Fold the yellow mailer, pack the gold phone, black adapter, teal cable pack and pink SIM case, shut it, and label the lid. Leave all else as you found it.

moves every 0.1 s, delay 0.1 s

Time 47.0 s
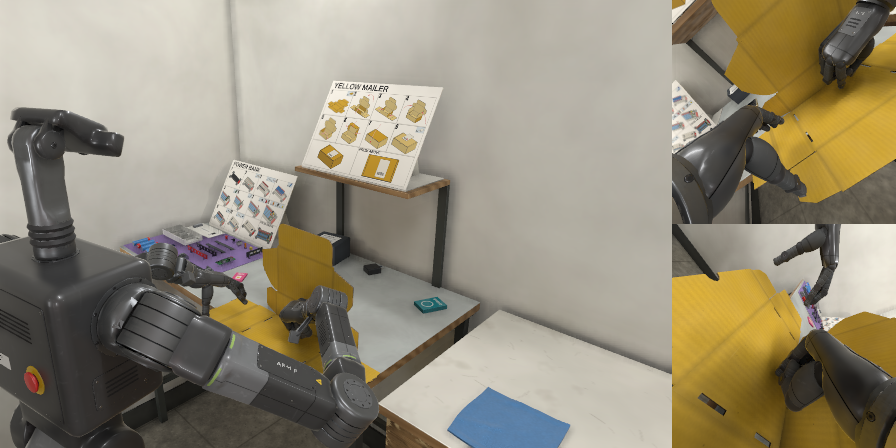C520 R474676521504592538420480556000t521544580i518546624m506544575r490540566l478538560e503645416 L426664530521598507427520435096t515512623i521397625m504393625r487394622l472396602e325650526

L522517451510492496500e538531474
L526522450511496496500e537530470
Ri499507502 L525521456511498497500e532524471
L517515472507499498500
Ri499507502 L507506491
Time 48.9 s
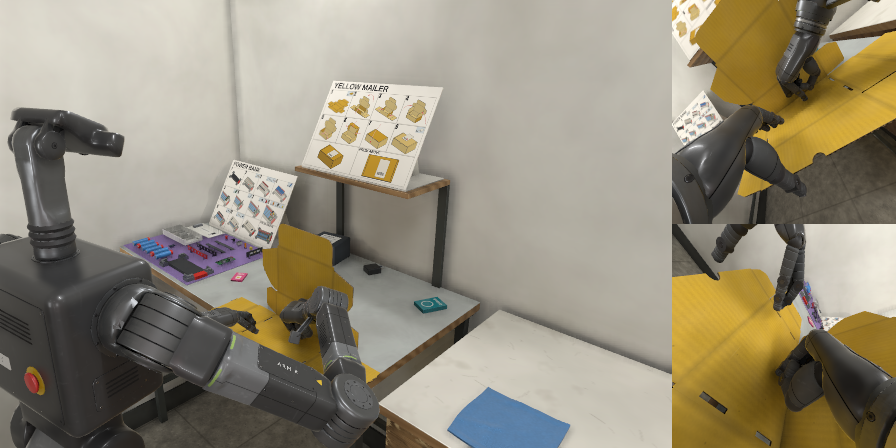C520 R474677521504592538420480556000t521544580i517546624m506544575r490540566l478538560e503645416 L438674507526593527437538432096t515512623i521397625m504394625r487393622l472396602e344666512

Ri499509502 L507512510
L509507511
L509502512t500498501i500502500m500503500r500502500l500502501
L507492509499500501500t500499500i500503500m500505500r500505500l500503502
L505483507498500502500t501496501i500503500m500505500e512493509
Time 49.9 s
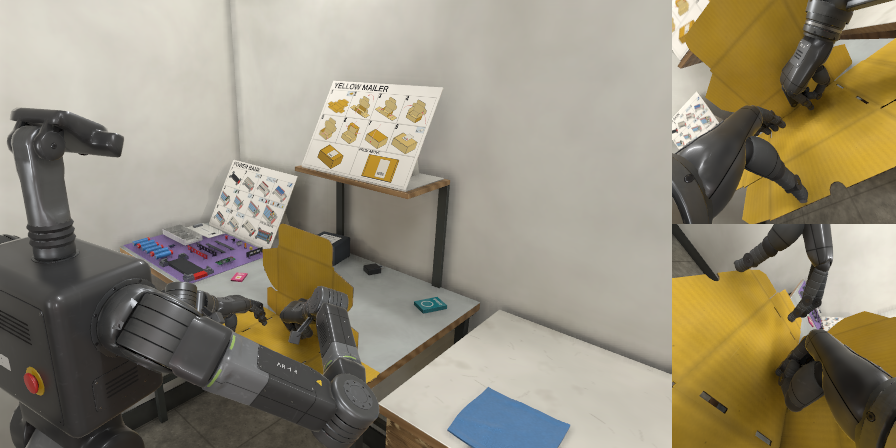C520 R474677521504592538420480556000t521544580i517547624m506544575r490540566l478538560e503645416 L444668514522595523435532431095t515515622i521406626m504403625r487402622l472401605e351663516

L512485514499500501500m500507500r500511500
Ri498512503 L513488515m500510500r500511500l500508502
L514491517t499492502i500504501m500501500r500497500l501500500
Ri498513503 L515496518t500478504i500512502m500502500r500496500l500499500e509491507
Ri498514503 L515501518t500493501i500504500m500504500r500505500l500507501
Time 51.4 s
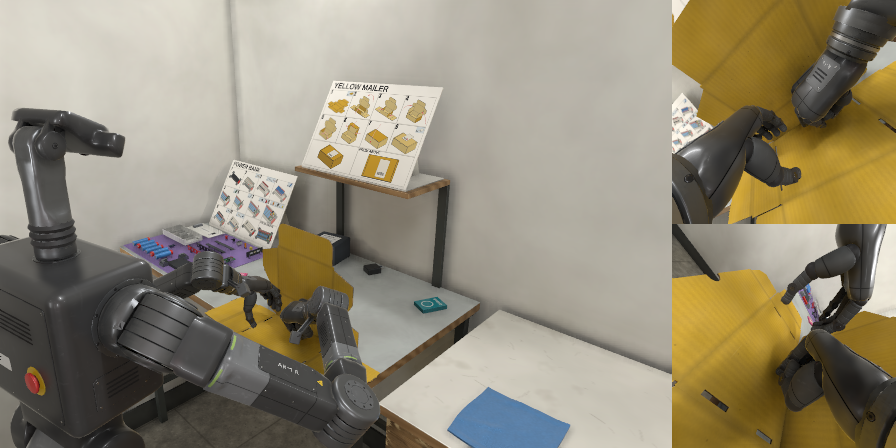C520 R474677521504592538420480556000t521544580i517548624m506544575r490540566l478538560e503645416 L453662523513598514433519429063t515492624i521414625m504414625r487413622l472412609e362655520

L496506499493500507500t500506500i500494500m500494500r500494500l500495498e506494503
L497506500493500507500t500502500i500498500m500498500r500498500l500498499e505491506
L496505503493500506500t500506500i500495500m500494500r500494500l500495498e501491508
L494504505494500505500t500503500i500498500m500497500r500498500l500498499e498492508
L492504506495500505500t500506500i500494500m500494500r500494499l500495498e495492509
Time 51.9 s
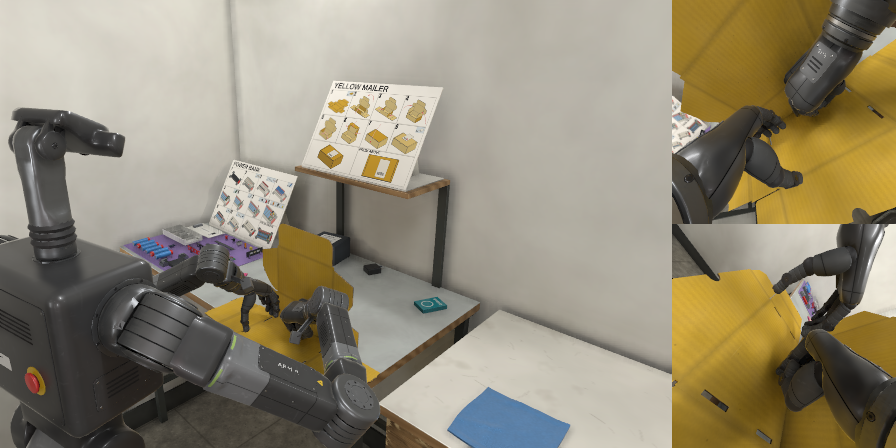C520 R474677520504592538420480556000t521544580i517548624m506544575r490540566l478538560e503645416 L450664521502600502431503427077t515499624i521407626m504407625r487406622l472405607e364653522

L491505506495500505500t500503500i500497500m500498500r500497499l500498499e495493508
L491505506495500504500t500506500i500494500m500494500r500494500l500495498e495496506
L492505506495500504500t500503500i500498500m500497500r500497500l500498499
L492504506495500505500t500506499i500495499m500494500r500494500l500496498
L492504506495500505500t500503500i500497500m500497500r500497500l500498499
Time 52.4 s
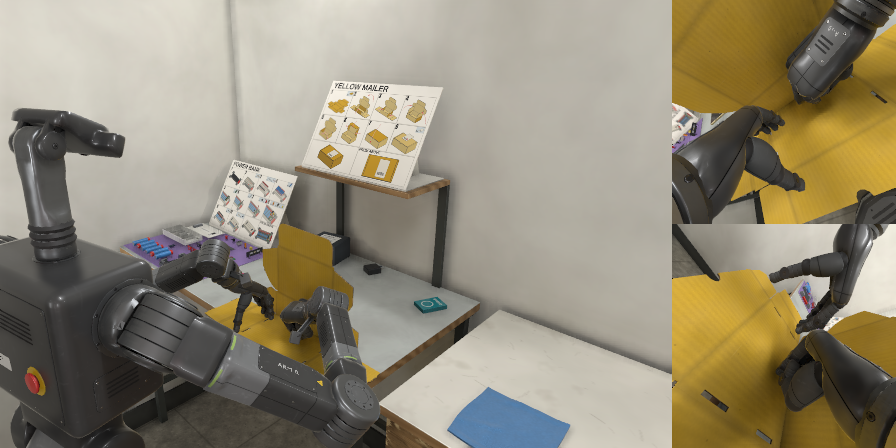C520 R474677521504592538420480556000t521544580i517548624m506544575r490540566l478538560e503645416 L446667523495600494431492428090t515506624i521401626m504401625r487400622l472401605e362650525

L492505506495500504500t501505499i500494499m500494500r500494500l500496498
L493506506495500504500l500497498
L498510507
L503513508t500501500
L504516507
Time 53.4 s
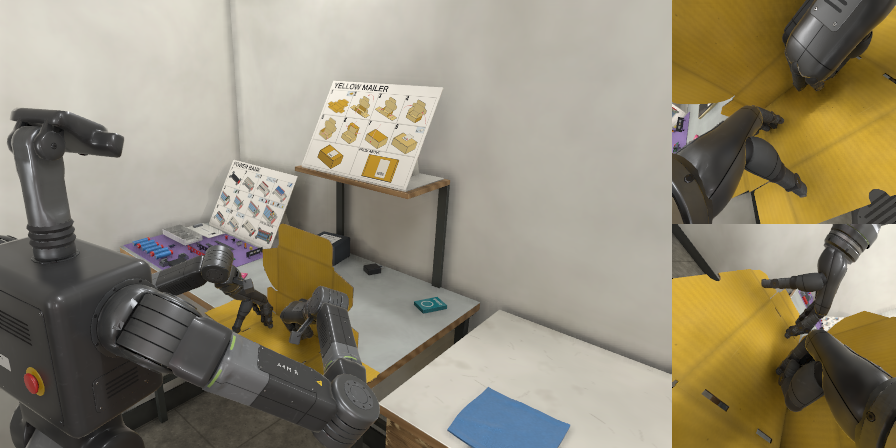C520 R474677520505592538420481557000t521544580i517549625m506544575r490540566l478538560e503645416 L444675526491599490432487428096t515512623i521395625m504397624r487393622l473399604e359652525

R496476503i498513502 Lm501495502
R499462499i500500499 L497513500496500504500
R502457486i501493498 Lm500491502
R506456474499501500500i501492498 Lm500490502
R511460467498504503500 Lm500489502
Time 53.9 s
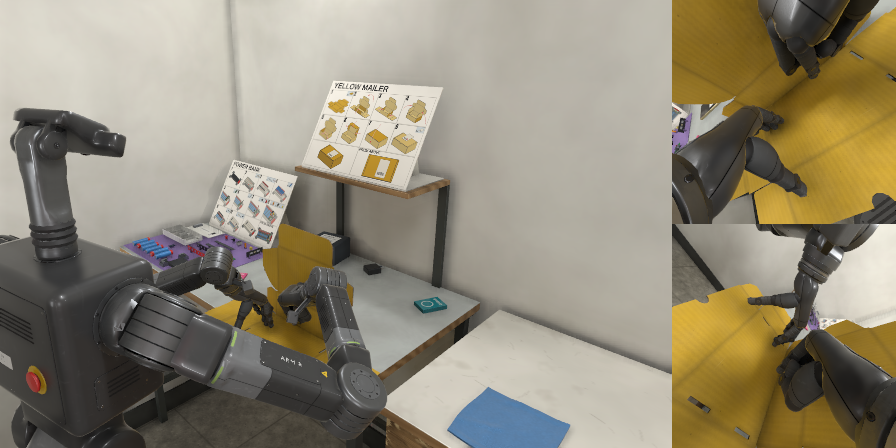C520 R474662517505593536420482557000t521544580i517549625m506544575r490540566l478538560e506640417 L444675526492599491432488428096t515512623i521395625m504399625r487393622l473399604e359652524

R516467466496507506500 Lm500489501
R520480470494511509500 Lm500488501
R522490474493513510500 Lm500487500
R523496477492514511500
R523497478492514511500 Lm501486499
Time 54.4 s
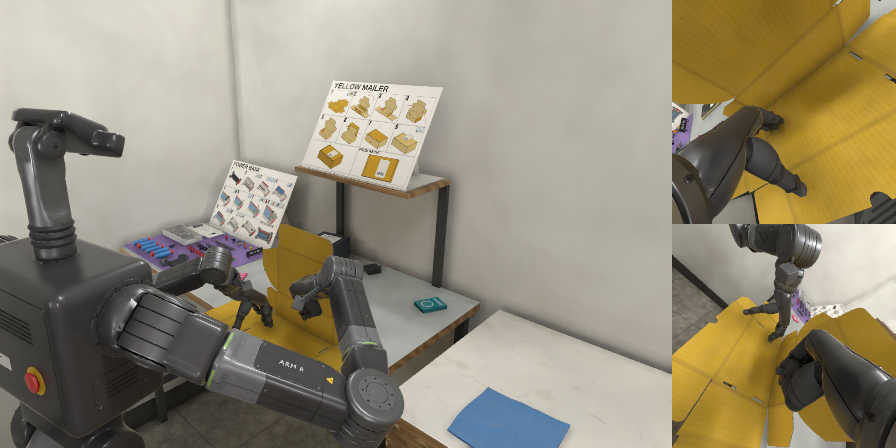C520 R482650500499596528433478571000t521544580i517548625m506544575r490540566l478538560e511631401 L444674526492599492432489428096t515512623i521395625m504398626r487393622l473399604e358652524

R524496478492514511500 Lm501485499
R523497478492514511500 Lm501484498
R523497478492514511500e500477470
R522497479493514510500 Lm501483498
R515498487495509507500 Lm501482498
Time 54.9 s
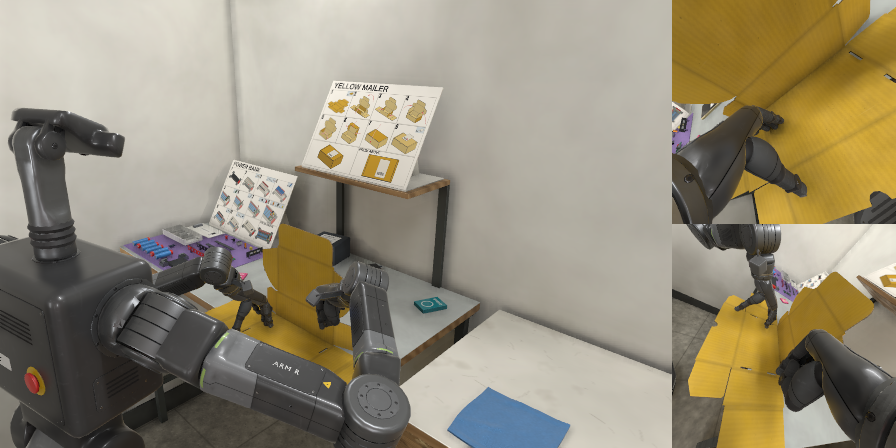C520 R494648488486597517457478587000t521544580i517548625m506544575r490540566l478538560e512622386 L444674526492599492432489427096t515512623i521395625m504397626r487393622l473399604e358652524

Lm501482497
Lm501481497
hold
R501500503 Lm501480496
R497502508501497497500
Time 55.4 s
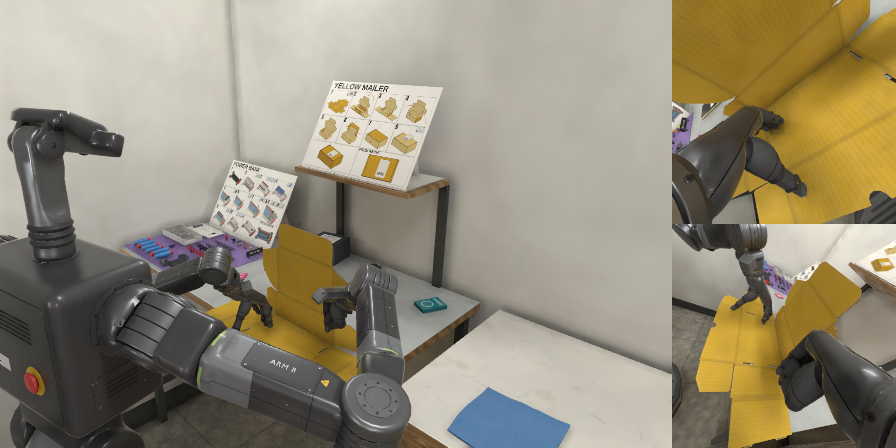C520 R496648485482597515462479590000t521544580i517548625m506544575r490540566l478538560e512619382 L444674526492599492432489427096t515512623i521395625m504397626r487393622l473398604e358652524

R488504517504492493500 Lm501479496
R480506525506487490500 Lm501479496
R478507527507485489500 Lm501479495
R479507528508485489500 Lm501478495
R479508527507486489500
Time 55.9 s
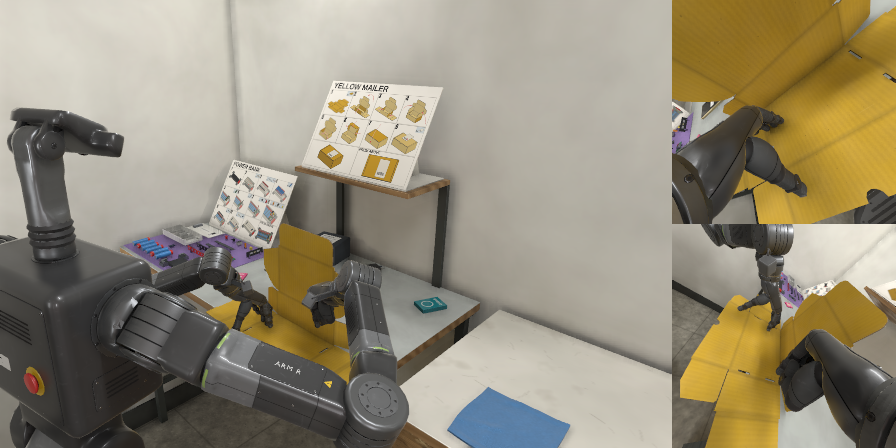C520 R489650494492597522444478580000t521544580i517548625m506544575r490540566l478538560e512625390 L444675526492599492432489427096t515512623i521395625m504387624r487393622l473398604e358652524

R478507527507486489500 Lm500489498
R478509527507486489500 Lm501491499
R480514530507487490500 Lm501493499
R483523533505489492500 Lm500495500
R487530534504493495500 Lm500497501
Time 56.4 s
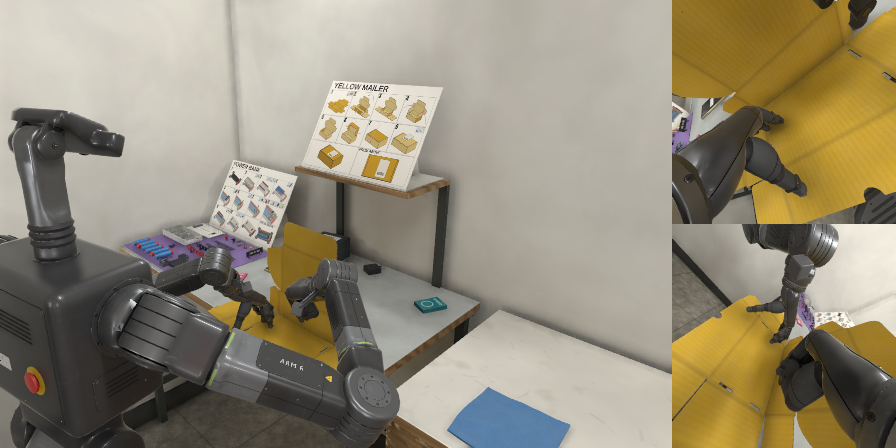C520 R478655508504594533423481561000t521544580i517548625m506544575r490540566l478538560e510633405 L444675526492599492432489427096t515512623i521395625m504385623r487393622l472398604e358652524

R492535532 Lm500498501
R496536526 Lm500499501
R498533518 Lm500500502
R499528510 Lm500501502
R501523504 Lm500503502
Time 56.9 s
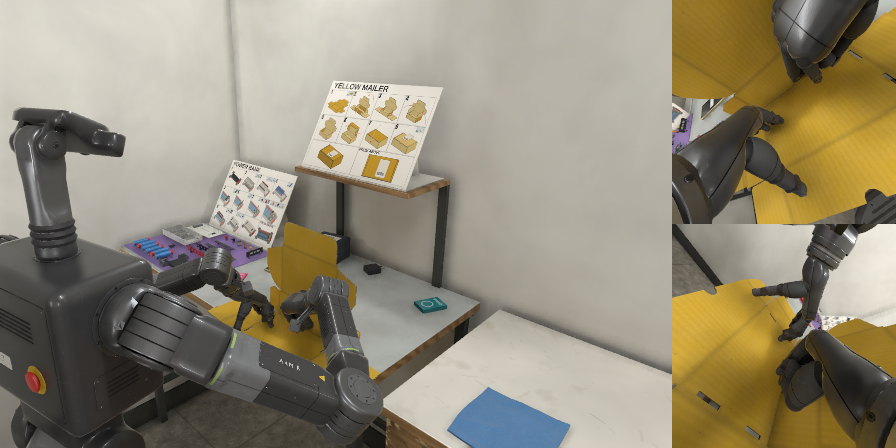C520 R475672520505593535420482558000t521544580i517548625m506544575r490540566l478538560e504643416 L444675526492599492432489428096t515512623i521395625m504387624r487393622l472398603e358652524

R501522500 L498504500m500504502
R501521499 L500489499m500505503
R501520498 L501477495497501502500m500507503
R501521498 L499471490503501496500m500506501
L496480484508500492500m500502499
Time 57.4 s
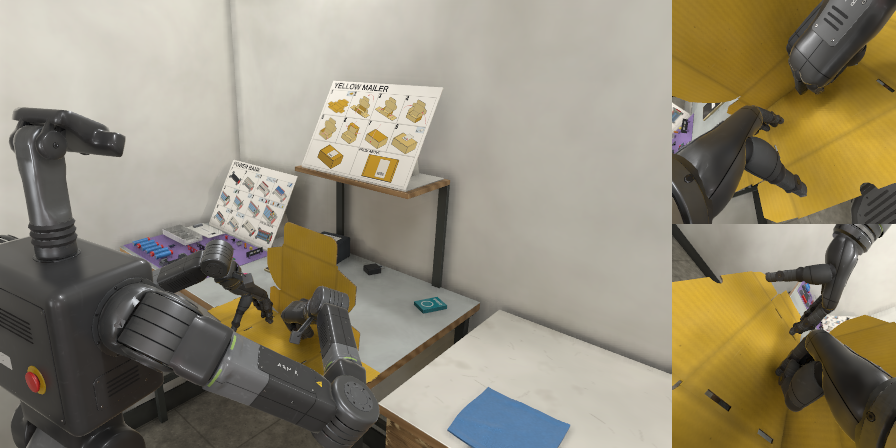C520 R475677520504592538420480557000t521544580i517547624m506544575r490540566l478538560e503645415 L444669524491599491432487428096t515512623i521395625m504392627r487393622l472398603e361651525

L493490480511500490500
L492496477512500488500e486509497
Ri500502501 L491498477513500487500
L491499477513500487500
L491500478513500487500
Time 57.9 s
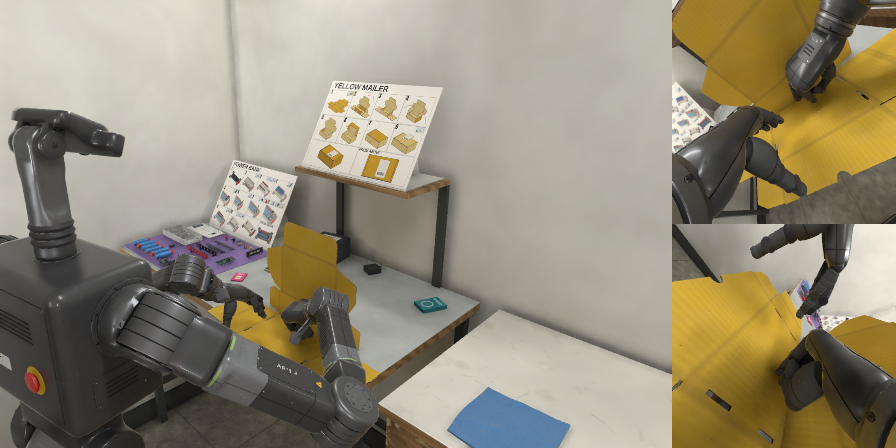C520 R475677520504592539421480557000t521544580i517547624m506544575r490540566l478538560e503646415 L441664514511599512432516428096t515512623i521395625m504393626r487393622l472398603e356654524

Ri499503501 L493510480511500489500
Ri499504501 L496527487508500492500
L498532494505500495500
Ri499504501 L499520498
hold
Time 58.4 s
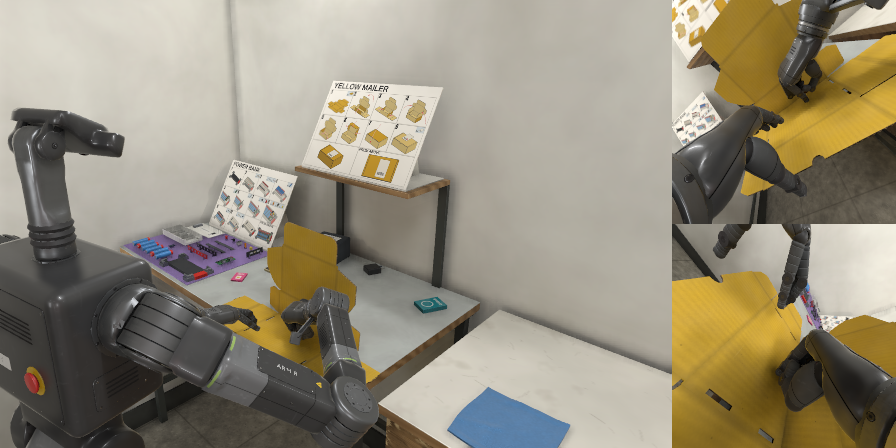C520 R475677520504592539421480557000t521544580i517546624m506544575r490540566l478538560e503646415 L439673506526593527436538433096t515512623i521395625m504393626r487393622l472398603e347661518

hold
R501520498
Ri499505502 L501500502
L502503504500501500500
Ri499505502 L503510508e494497504
L504514512500501500500
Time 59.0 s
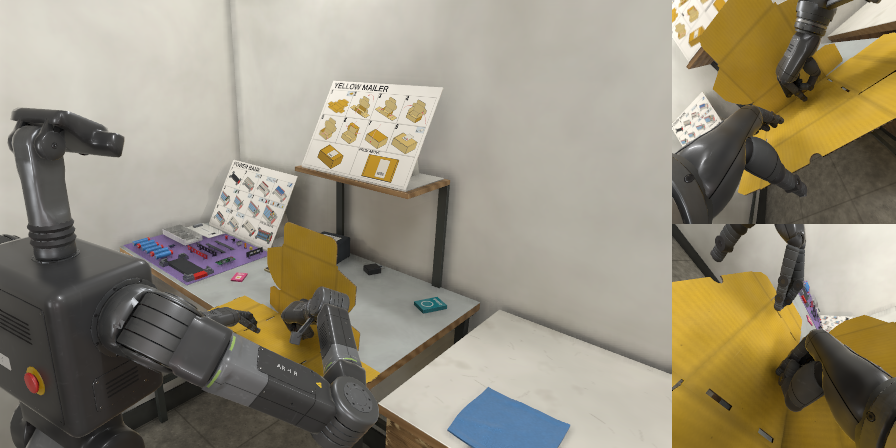C520 R475676520504592539421480557000t521544580i517548624m506544575r490540566l478538560e503646415 L439674507526593527436538433096t515512623i521395625m504393626r487393622l472398603e346661518

L505513514
L507509513
Ri499505501 L510505513
L509500510
Ri499506502 L506496507499501500500
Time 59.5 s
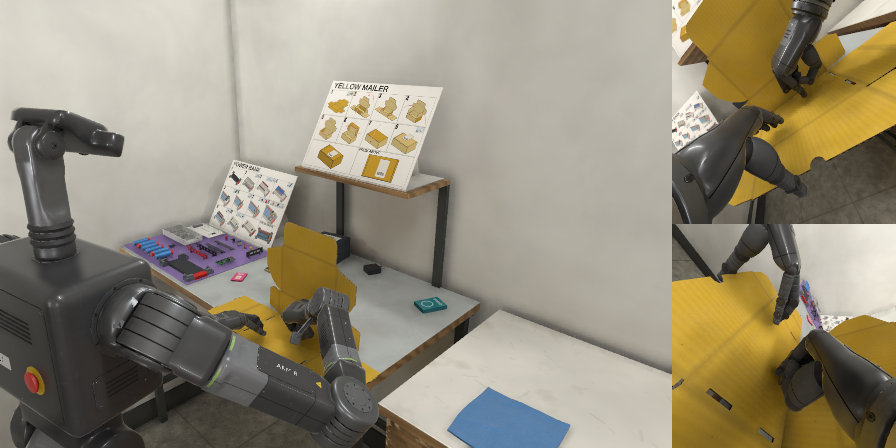C520 R475677520504592538421480557000t521544580i517547624m506544575r490540566l478538560e503646415 L442679512526593527435538434096t515515622i521395625m504393626r487393622l472398603e344660519

Ri499505501 L503493505499501501500t500494502m500501500r500501500
L503490505499500501500t500492503
Ri499505501 L503488505i500501501r500505500l500501501
L503487505499500501500t500487504i500504501m500502500r500506500l500503502
L504486506499500502500
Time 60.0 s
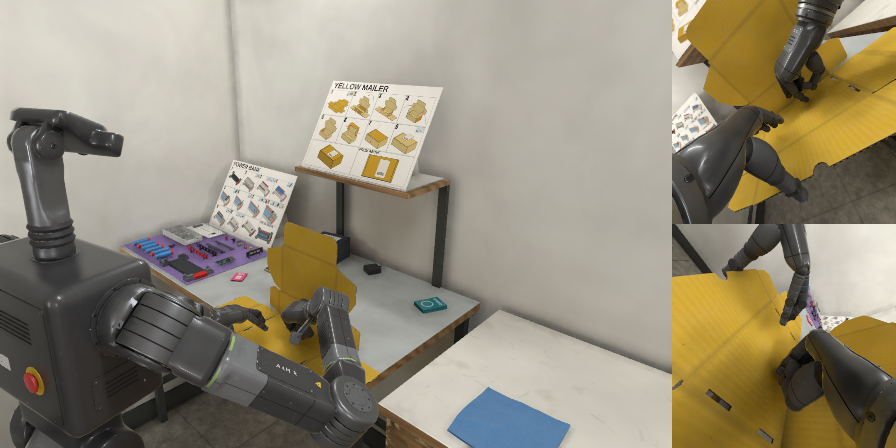C520 R475676520504592539421480557000t521544580i517548624m506544575r490540566l478538560e503646415 L443675513525593525434536434096t515518621i521396625m504394625r487397622l472398604e346659521

Ri499505502 L506486507498500502500e511492507
Ri500503501 L507486508e511491507
L508487509498500501500i500501500
L507489509t500487504i500502501m500501500
L505494507t501486504i500502501
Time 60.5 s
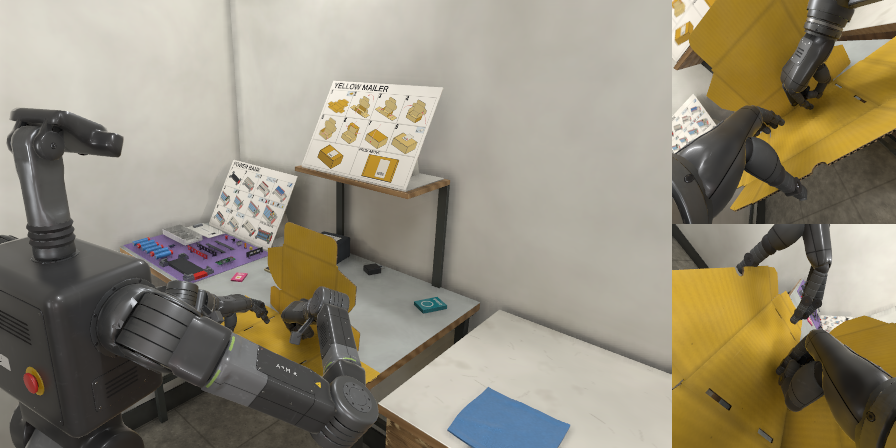C520 R475676520504592539420480557000t521544580i517548624m506544575r490540566l478538560e503646415 L445668514523595522433532433096t515516622i521400626m504396625r487400622l473401605e350656523

Ri500502501 Lt501484504i500502501
Lm500501500
L503500505500499500500i500501500
Lt500487503i500501500
Lt500486503i500502500
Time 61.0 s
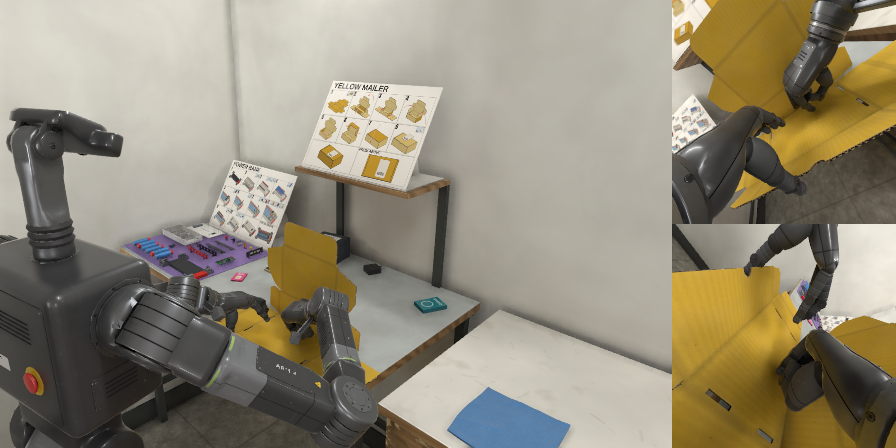C520 R475676520504592539420480557000t521544580i517548624m506544575r490540566l478538560e503646415 L445667515522595522433531432096t515511623i521402627m504397625r487400622l473401605e351655524

Ri500502501 Lt501485504m500501501
L504499506t501484504i500502501m500502501
Ri500501501 L506496509500500501500t501483504
L509494513t501488503i500499500m500499500
Ri500501500 L511493514500500501500t501494502i500496499m500497500
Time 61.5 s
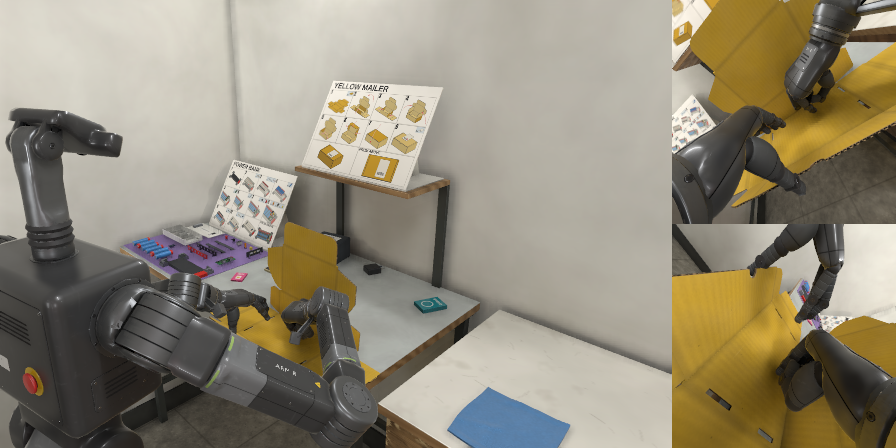C520 R475676520505592539421480557000t521544580i517548624m506544575r490540566l478538560e503646415 L446666516521595521433530432093t514510624i521404627m504399626r487400622l473401605e352654524

L511494514
L509495512i500497499m500499499
L508496511
Ri500504501 L509497511
Ri500499500 L510497511
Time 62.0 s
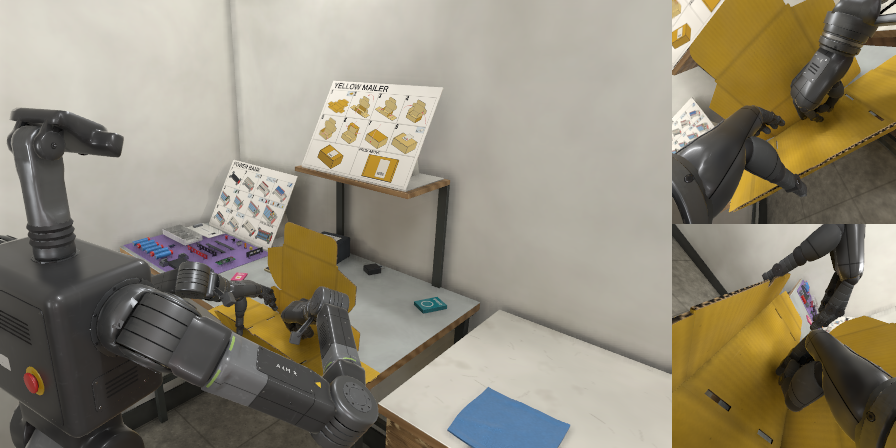C520 R475676521504592539421480557000t521544580i517548624m506544575r490540566l478538560e503646415 L449662520520596521432529432096t516512623i521400626m504396625r487400622l473401605e356651526

Ri500502501 L510499511
Ri500501500 L510500512
Ri501498499 L509502512
L509504512500500500500
Ri500498500 L510506511
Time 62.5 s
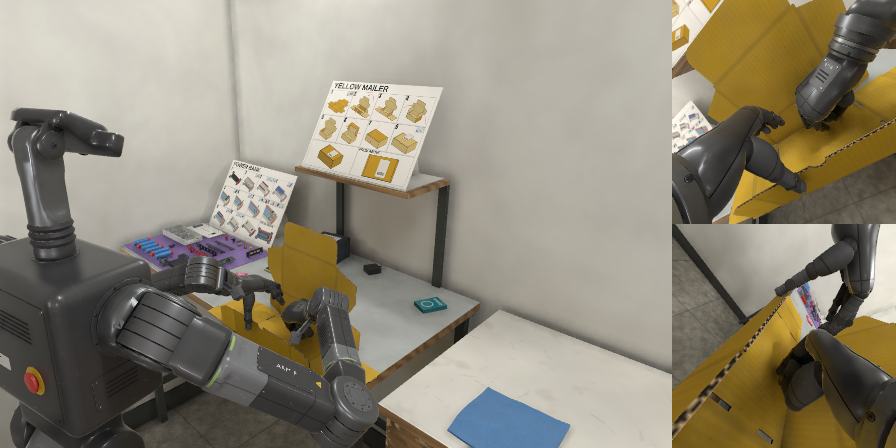C520 R475676521504592539421480557000t521544580i517548624m506544575r490540566l478538560e503646415 L454661524521596521432529432096t515509624i521400626m504396625r487400622l473401605e358650527

Ri501492497 L510508511
Ri502492497 L510509511e501498501
L508509509
Ri502492497
Ri501491496
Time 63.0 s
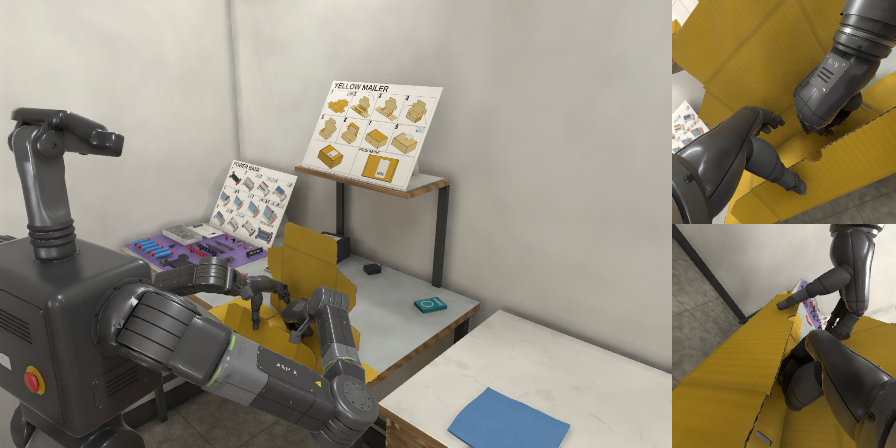C520 R475676521504592539421480557000t521544580i519546624m506544575r490540566l478538560e503646416 L457663528520596520432529432096t515510624i521400626m504396625r487400622l473401605e360649527

Ri501491496 L501503502
Ri501490495
hold
hold
Ri501494497
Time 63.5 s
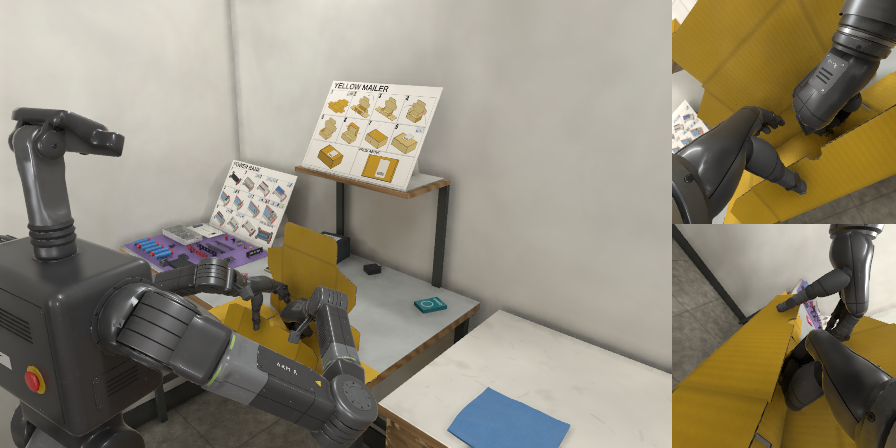C520 R474676521504592539421480557000t521544580i518543623m506544575r490540566l478538560e502646416 L457664528521596520432529432096t516509624i521400626m504396625r487400622l473401605e360649527

hold
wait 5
Ri502492496 L500500501500500501500
L498498500499500501500
Ri500490495 L497496498498500502500t500492502i500503501m500503500r500503500l500501500
Ri498491496 L495496495497500503500t499492502r500504500
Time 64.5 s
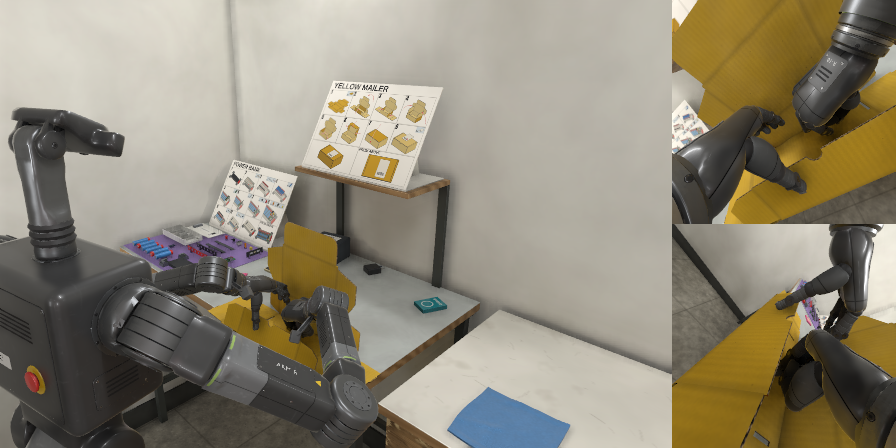C520 R475676522504592539421479557000t521544580i522542622m506544575r490540566l478538560e503646416 L457663528520596519432528432096t516509624i521400626m504396625r487400622l473401605e360649527

Ri499498499 L494496493497500504500l500501500
Ri502496498 L495498494496500505500
Ri500499499 L496501495494500506500
Ri499498498 L496503496493500507500t500495501i500501500m500501500
R503520498497500499500i499501500 L497505498493500508500
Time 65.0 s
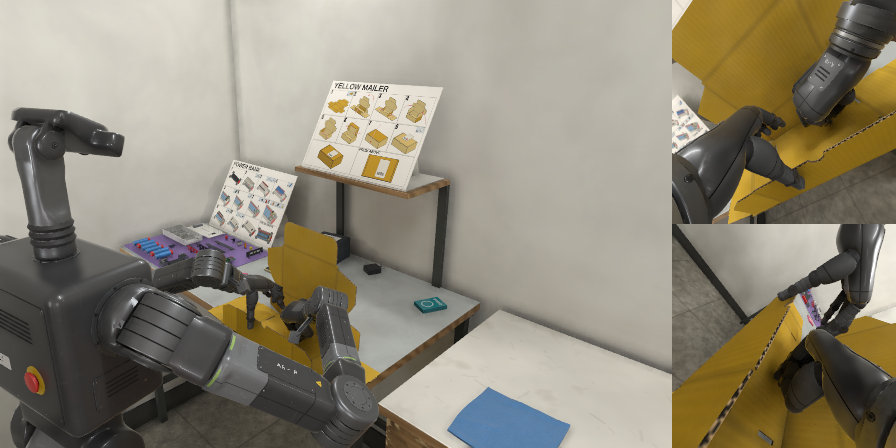C520 R474677520505592538420480557000t521543581i519538621m506544575r490540566l478538560e503645416 L453662524513598513431518430087t515504625i521403627m504399625r487404622l473407607e361648527

Ri498502501 L498506500493500508500t500498500l499497499
Ri498503501 L497506502494500507500t500499500r500501500
L495505503494500505500t500498500i500501499m500501500l499498499
R504520498i497504501 L493505505495500505500t500496500i500502499m500502500r500501500
L493505506495500505500t499496501i500501500
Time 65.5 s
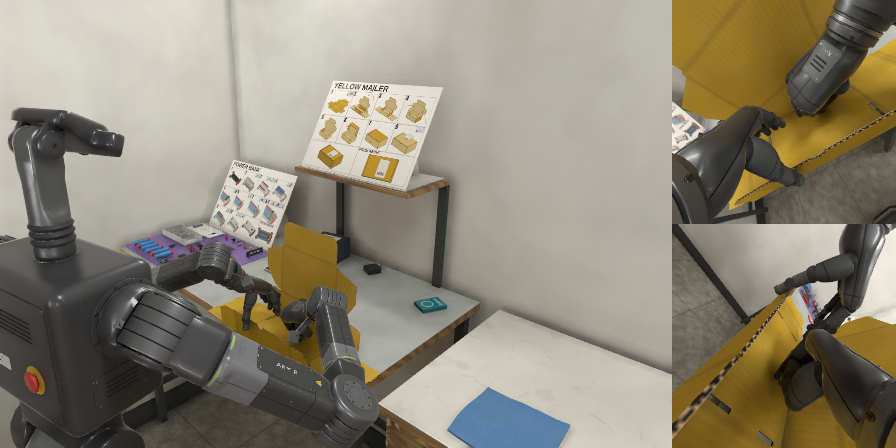C520 R474677520505593537420481557000t521544581i519539620m506544575r490540566l478538560e503645416 L451664523502600502429502429084t516501626i521405627m504400625r487404621l473404607e363647527

L493505506496500505500t499499500i500499500r500499500l500499500
Ri498502502 L493505506495500505500t499505499i500495500m500498500r500496500l500497499
L493505506495500505500t499510498i500492499m500495500r500492500l500494497
Ri498501501 L493505506495500505500m500496500r500494500
L493505506496500504500t500510497i500494498m500494500r500494500l500494497
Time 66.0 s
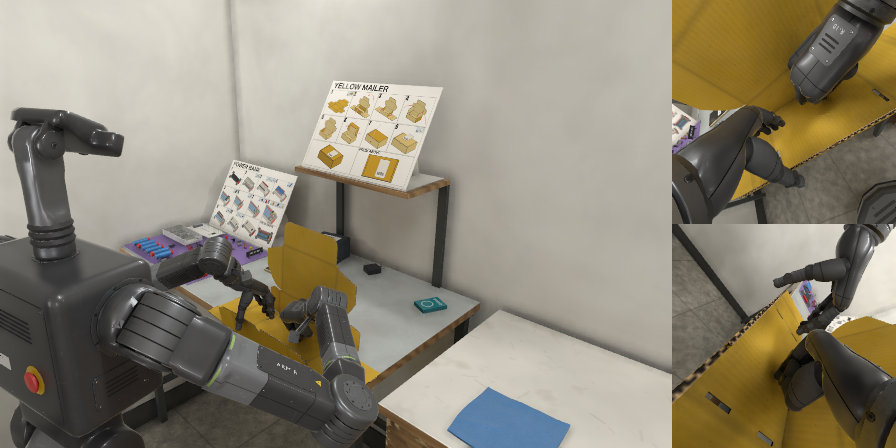C520 R474677520505593537420481557000t521544580i519538620m506544575r490540566l478538560e503645416 L446667525493600493430491429090t515505625i521400626m504399625r487400622l472401605e361647528

L494506506496500504500t500507498r500495500
Ri498503501 L499510506497500503500
Ri497504501 L504514507
Ri497504502 L505516505
Ri497504502 L504518504t499495502e496503499
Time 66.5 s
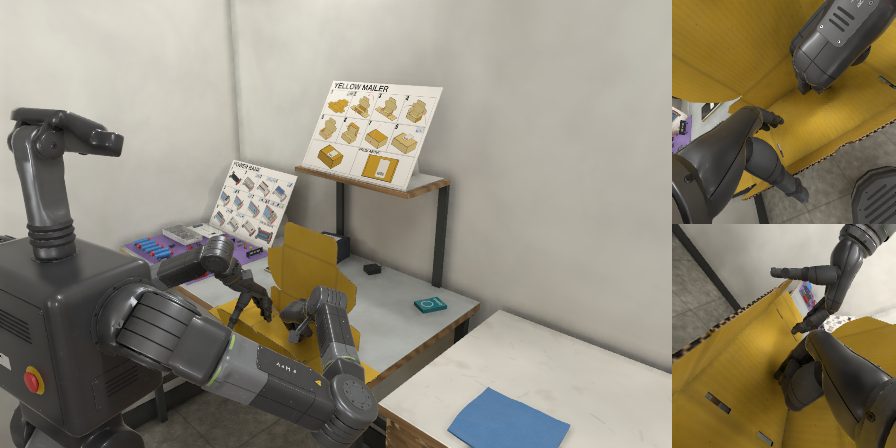C520 R474677520505593537420481557000t521544580i519539620m506544575r490540566l478538560e503645416 L443670527488599488431483430096t516519621i521396625m504394625r487393622l472396603e360647528

L503519502t499494502
R503518499 L502518502t499494502
R502506501 L500517502t500493503
R501492504i497504502 L500517501t501492502
R500476506499501501500 Lt501491503
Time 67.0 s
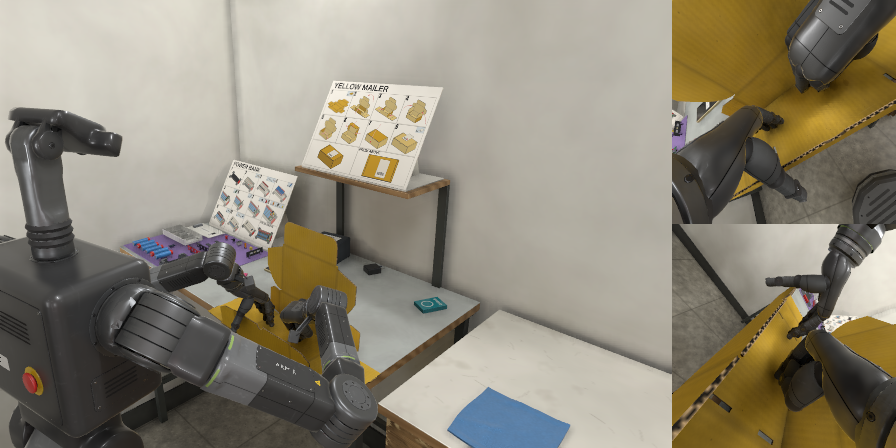C520 R475677520506593536420482558000t521544580i519540621m506544575r490540566l478538560e503645416 L445674528489599489430484430096t514518621i521396625m504395625r487393622l472396603e359648528

R499462503i498503501 Lt501493502m500496501
R501457489500501500500i499503501 Lt501495502m500493502
R504457476499501500500e515478482 Lt501497501m500492501
R510461467498504503500i500503501e516476472 Lt501499501m501491502
R515468466496507506500 Lt501502500m501490502
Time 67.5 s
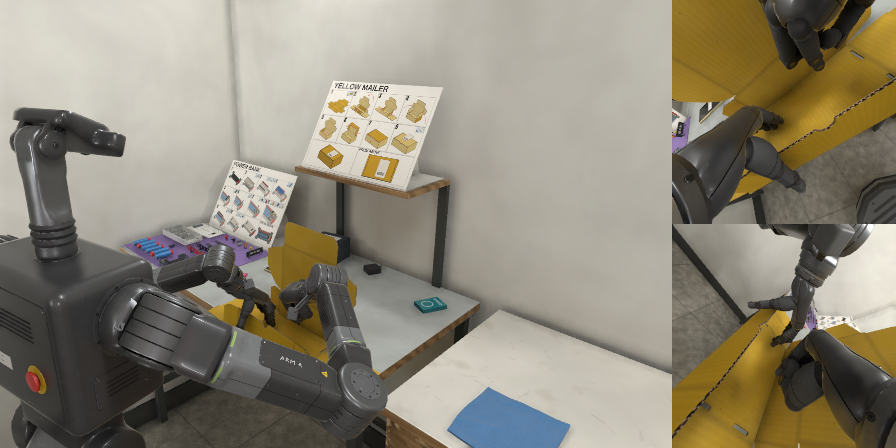C520 R475660516506593535421483559000t521544580i517546624m506544575r490540566l478538560e507638415 L445675528491599491430488430095t515507624i521396625m504398624r487393622l472396603e358649528

R519479468494511509500 Lm501490502
R521488473493513510500i499500500 Lt500502499m501489501
R523495476493514511500i500499500 Lt500502499m501489500
R523497477493514512500 Lt500502500m501488500
R523497477492514512500i500499500 Lt500502500m501487500
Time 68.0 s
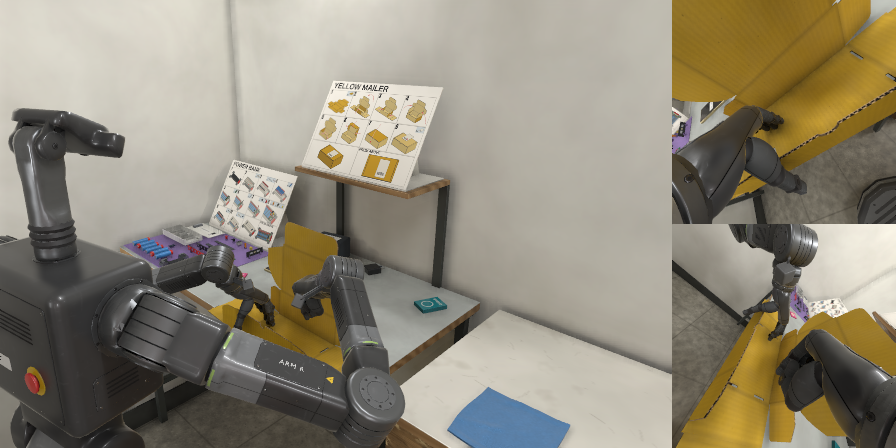C520 R484649500498596527436478574000t521544580i517548625m506544575r490540566l478538560e512629398 L445674528492599492430489429096t516511623i521396625m504397626r487393622l472396603e358649528

R522497478492514511500i500501500 Lt499501500
R523497477492515511500i500501500 Lm501486499
R522498479493513510500 Lm501485498
R515499487495509507500
Ri499502501 Lm502484497
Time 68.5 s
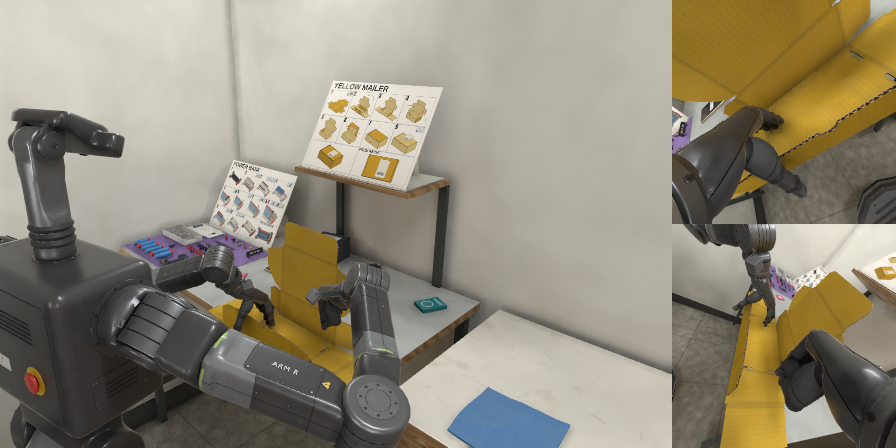C520 R495648487485597517461479590000t521544580i518546624m506544575r490540566l478538560e512621383 L445674528492599492430489429096t515513623i521396625m504397626r487393622l472396603e358649528

Lt500499500
Lm502483497
Lt500499500
R501500502 L499514501m502482497
hold
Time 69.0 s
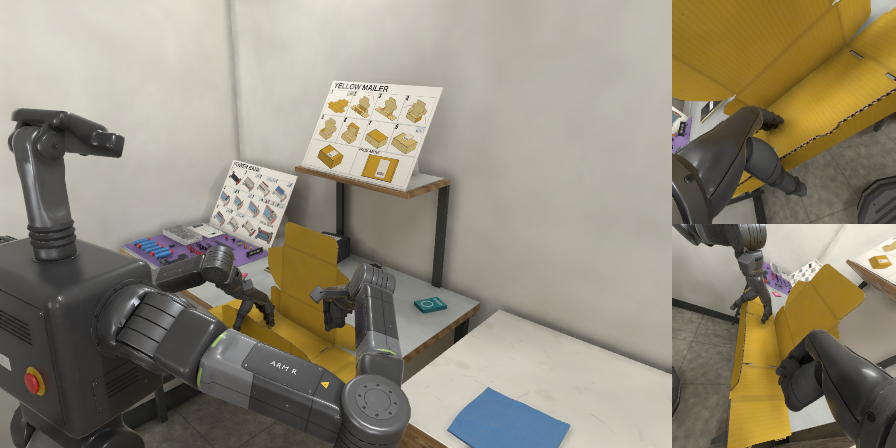C520 R496648486483597516465479591000t521544580i517548624m506544575r490540566l478538560e511620382 L445674528492599492430489429096t515512623i521396625m504396625r487393622l472396603e358649528

Lm502481497
Lt500499500
Lt500498500m501489499
Lm501490499
Lt500498501m501491500
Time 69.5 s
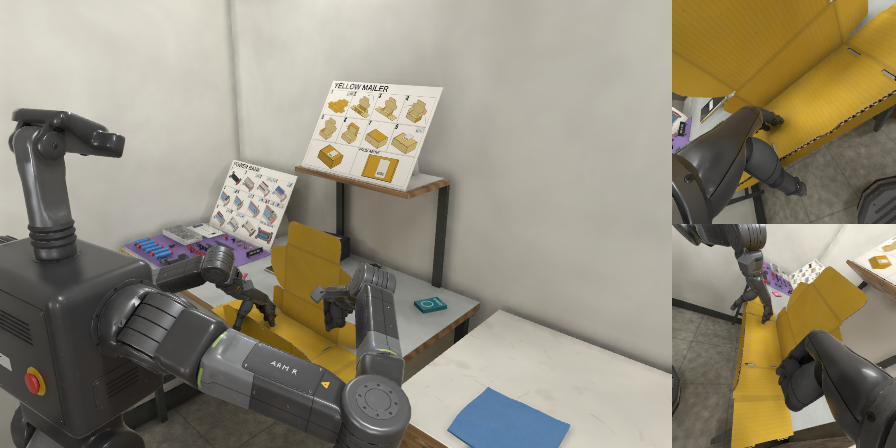C520 R496647485483597516465479591000t521544580i517548625m506544575r490540566l478538560e511619382 L445675528492599492430489429096t515511623i521396625m505389624r487393622l472396603e358649528

Lt500498501m500492500
Lm500493500
Lt501497500m500494500
hold
Lm501495500
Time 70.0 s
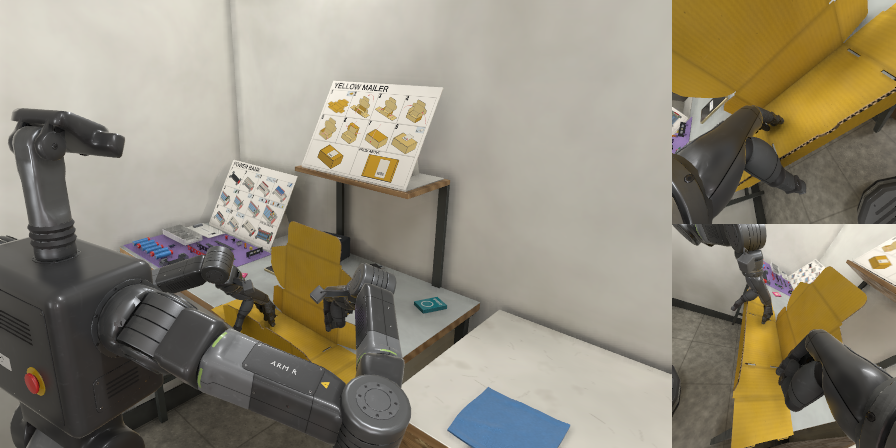C520 R496648485483597516465479591000t521544580i517548625m506544575r490540566l478538560e511619382 L445675528492599493430489429096t515509623i521396625m504389625r487393622l472396603e358649528

Lm501496500
hold
Lm500497501
Lt500499501m500498501
hold
Lm500499501
Lt499499500
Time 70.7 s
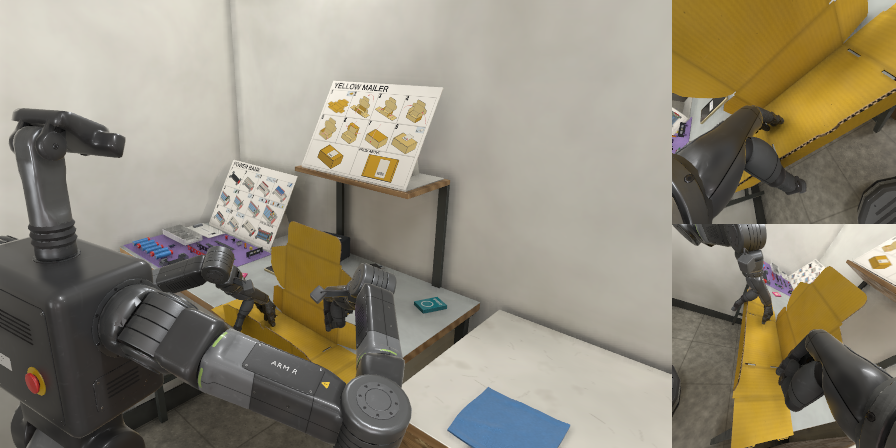C520 R496648486483597516465479591000t521544580i517548625m506544575r490540566l478538560e511619382 L445675528492599493430489429096t516508623i521396625m504390625r487393622l472396603e358649528

Lm500500502
Lm500501502
Lm500501502
Lm500502502
hold
Lm500503502
Lt500501500
hold
Lm500504503
hold
Lm500505503
hold
Lm500506503
hold
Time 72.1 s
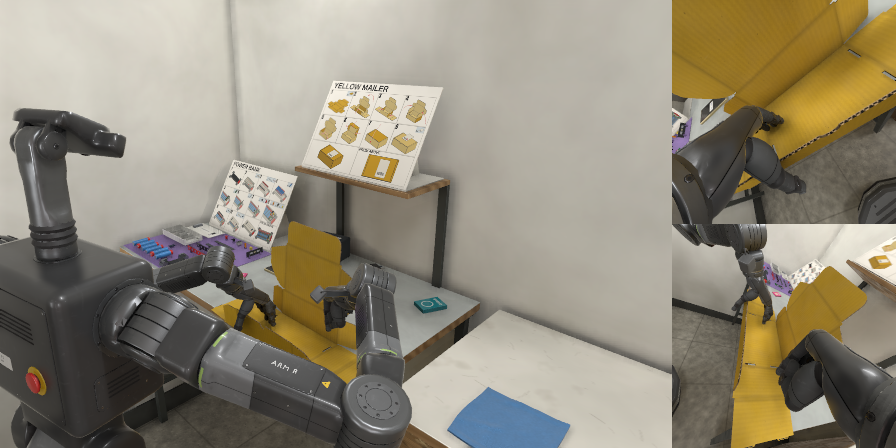C520 R496648486483597516465479591000t521544580i517548625m506544575r490540566l478538560e511619382 L445675528492599493430489429096t515509623i521396625m504392625r487393622l472396603e358649528

hold
Lm500507503
hold
Lt501499500m500507502
hold
Lm500508502
hold
Lm500508503
Lt499499500
Lm500509503
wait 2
Lt499499501
Lm500510504
hold
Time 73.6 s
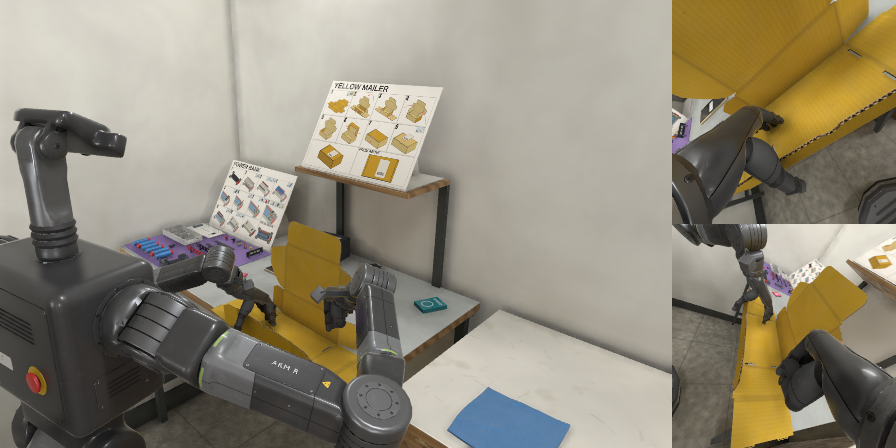C520 R496648486483597516465479591000t521544580i517548625m506544575r490540566l478538560e511619382 L446675528492599493430489430096t515509623i521396625m504392625r487393622l472396603e358649528

Lt500499500
hold
Lm500510503
hold
hold
Lm499510503
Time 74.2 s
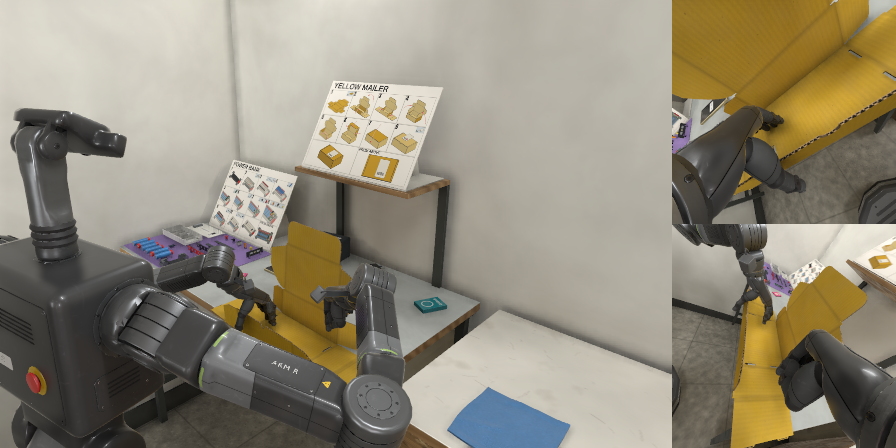C520 R496648486483597515465479591000t521544580i517548625m506544575r490540566l478538560e511619382 L446675528492599493430489430096t515508623i521396625m504393625r487393622l472396603e358649528

hold
hold
Lm500511503
Lm500511502
hold
hold
hold
hold
Lt501500500
Lm500511503
hold
hold
hold
Lm500512503
Lt499500500
hold
hold
hold
hold
Lt499500500m499512504
hold
hold
hold
hold
Lm500512503
hold
hold
hold
hold
Lm500512502
hold
hold
hold
Lt501500500
hold
hold
hold
hold
Lt499500500
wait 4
Ri500502501
Rt510510503i498522504m500500509r500500503
Rt523524508i500554500m498515536r500502522l500499508
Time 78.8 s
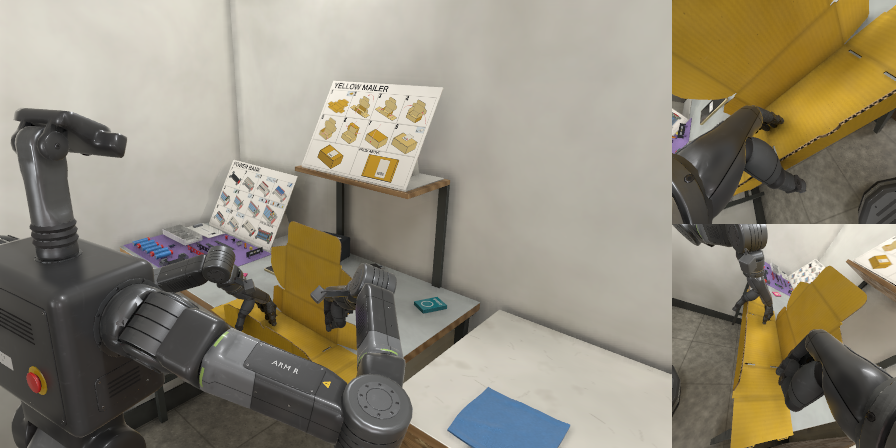C520 R496648486483597515465479591000t521544580i517548625m506544575r490540566l478538560e511619382 L446675529492599493430489430096t516508623i521396625m504393625r487393622l472396603e358649528

Rt530537505i502580482m497562549r496534551l495511533
Rt526542495i507574468m498603518r493587540l486551542
Rt513538483i509545472m501587492r493601504l480577520 Lm500513504
Rt502524486i508519482m502545480l486568494
Rt498511491i505503497m501511491r500517490l495531487
